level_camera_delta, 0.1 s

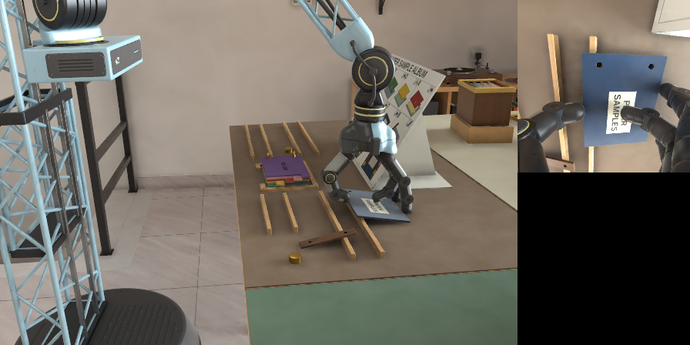R 205 423 984, -5 100 0, 100 5 8, 47, tips 0 -37 159, 30 87 177, 0 33 161, -30 88 177. Camera 448, -1 34 94, 100 3 0

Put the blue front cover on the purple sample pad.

R481499499500500504498t500502499i500498501m500500500r500496501
